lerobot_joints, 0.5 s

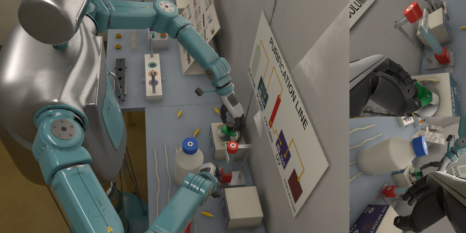R joints 65 65 -89 117 66 -29 -38, 430 -202 179, 47 -4 -88, 8 100 0, 36, tips 15 21 125, 21 72 126, 4 71 125. L joints 74 28 -96 80 72 -37 6, 525 68 142, 0 1 -100, -63 78 1, 32, tips 16 -23 124, 22 -71 126, 4 -70 125. Torso joints 474. Base. Camera 252 -710 1146, 6 64 -77, 100 -8 1
{"right_j1.pos": 64.5, "right_j2.pos": 64.8, "right_j3.pos": -89.1, "right_j4.pos": 116.7, "right_j5.pos": 66.3, "right_j6.pos": -29.2, "right_j7.pos": -38.5, "right_grip.pos": 37, "right_thumb_x.pos": 14.7, "right_thumb_y.pos": 21.3, "right_thumb_z.pos": 124.6, "right_index_x.pos": 21.5, "right_index_y.pos": 72.2, "right_index_z.pos": 125.5, "right_middle_x.pos": 4.0, "right_middle_y.pos": 71.5, "right_middle_z.pos": 125.0, "left_j1.pos": 73.9, "left_j2.pos": 27.9, "left_j3.pos": -96.0, "left_j4.pos": 79.9, "left_j5.pos": 72.4, "left_j6.pos": -37.0, "left_j7.pos": 6.0, "left_grip.pos": 34, "left_thumb_x.pos": 15.7, "left_thumb_y.pos": -23.2, "left_thumb_z.pos": 124.5, "left_index_x.pos": 21.7, "left_index_y.pos": -70.8, "left_index_z.pos": 125.6, "left_middle_x.pos": 4.1, "left_middle_y.pos": -70.1, "left_middle_z.pos": 125.5, "t1.pos": 473.6, "forward.pos": 0.0, "left.pos": 0.0, "turn_left.pos": 0.0}

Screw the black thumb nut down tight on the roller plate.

{"right_j1.pos": 64.6, "right_j2.pos": 64.8, "right_j3.pos": -89.1, "right_j4.pos": 116.6, "right_j5.pos": 66.4, "right_j6.pos": -29.2, "right_j7.pos": -38.6, "right_grip.pos": 37, "right_thumb_x.pos": 14.8, "right_thumb_y.pos": 21.1, "right_thumb_z.pos": 124.6, "right_index_x.pos": 21.4, "right_index_y.pos": 72.3, "right_index_z.pos": 125.5, "right_middle_x.pos": 4.1, "right_middle_y.pos": 71.5, "right_middle_z.pos": 125.0, "left_j1.pos": 66.3, "left_j2.pos": 21.7, "left_j3.pos": -88.2, "left_j4.pos": 88.0, "left_j5.pos": 30.3, "left_j6.pos": -69.6, "left_j7.pos": 76.3, "left_grip.pos": 36, "left_thumb_x.pos": 14.7, "left_thumb_y.pos": -21.8, "left_thumb_z.pos": 124.4, "left_index_x.pos": 20.7, "left_index_y.pos": -71.7, "left_index_z.pos": 125.6, "left_middle_x.pos": 4.1, "left_middle_y.pos": -71.8, "left_middle_z.pos": 125.5, "t1.pos": 473.5, "forward.pos": 0.0, "left.pos": 0.0, "turn_left.pos": 0.0}
